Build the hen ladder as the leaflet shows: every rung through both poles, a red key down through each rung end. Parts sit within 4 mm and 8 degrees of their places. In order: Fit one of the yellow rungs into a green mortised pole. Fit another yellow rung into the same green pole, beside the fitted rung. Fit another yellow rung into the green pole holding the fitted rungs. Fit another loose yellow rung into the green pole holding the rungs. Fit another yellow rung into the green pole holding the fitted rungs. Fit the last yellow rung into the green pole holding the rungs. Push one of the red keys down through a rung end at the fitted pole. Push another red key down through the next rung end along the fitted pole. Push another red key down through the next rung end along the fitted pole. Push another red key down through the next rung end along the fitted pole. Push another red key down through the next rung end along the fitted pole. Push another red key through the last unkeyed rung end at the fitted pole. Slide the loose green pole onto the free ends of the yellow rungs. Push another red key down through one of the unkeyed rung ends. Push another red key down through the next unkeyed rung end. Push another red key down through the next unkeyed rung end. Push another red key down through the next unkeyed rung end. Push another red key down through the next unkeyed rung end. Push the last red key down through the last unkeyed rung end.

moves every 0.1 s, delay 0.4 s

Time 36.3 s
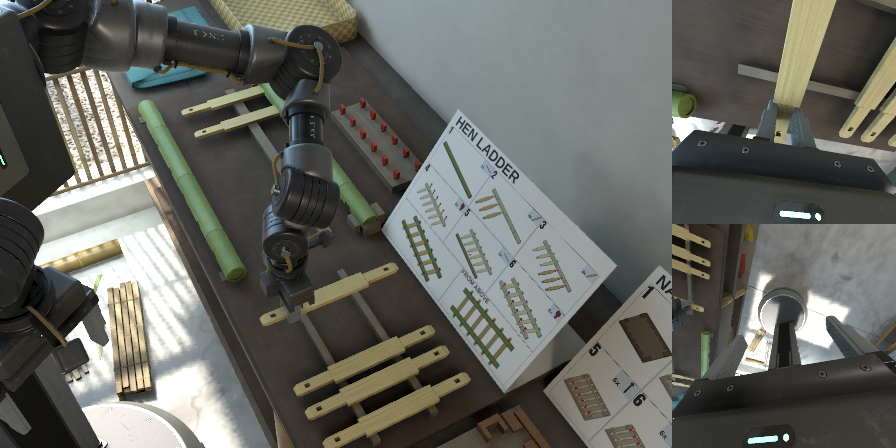C547 R427670349500600500453500412110e403585294 L478758438498600499546500411019e485663496

L474498551499500501500
L474499551499499501500
L474499551
L474499550499500501500
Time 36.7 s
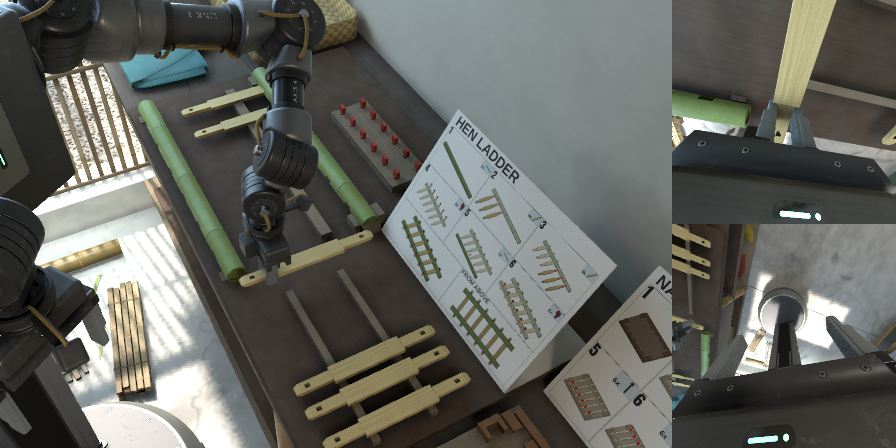C547 R427670348500600500453500412110e403585294 L467757459496600499546501411019e476659517

L473498551
L473498551499500501500
L473498551499500501500
L473498552
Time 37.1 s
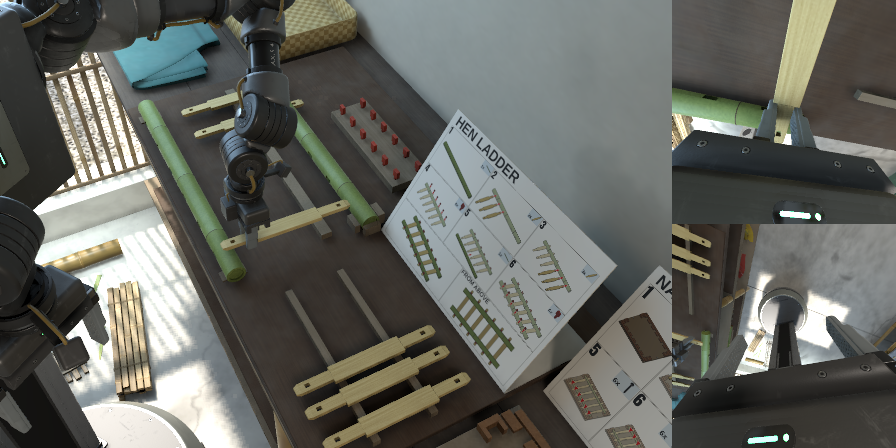C547 R427670349500600500453500412110e403585294 L455757480495600498547500412019e462650535

L473498551500500501500
L473498550500500501500
L474498550499500501500e481475510
L474498551499500501500e482480508
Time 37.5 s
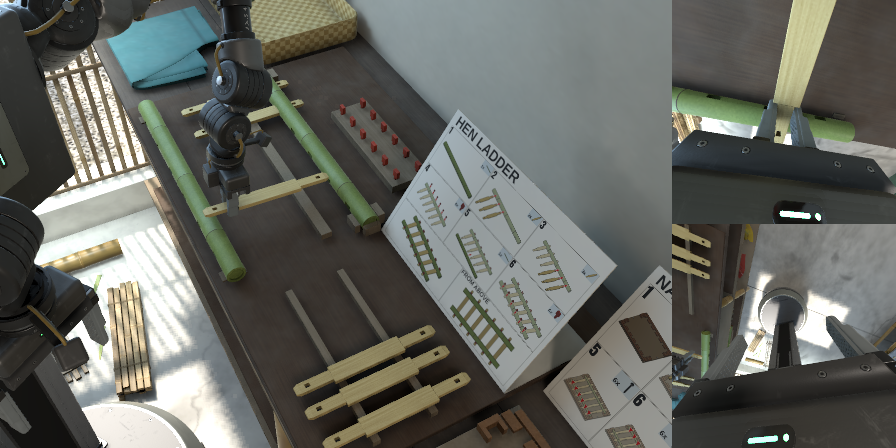C547 R427670349500600500453500412110e403585294 L444756501494600497546500411019e449637546

L475501550
L476505546500500501500
L482512534
L490516519
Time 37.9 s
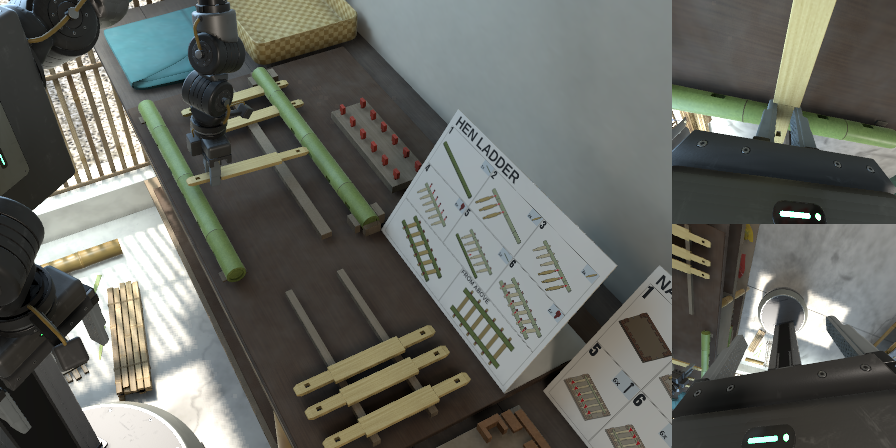C547 R427670348500600500453500412110e403585294 L433756522492600496546500411019e440627550

L496513508
L499505502
hold
hold
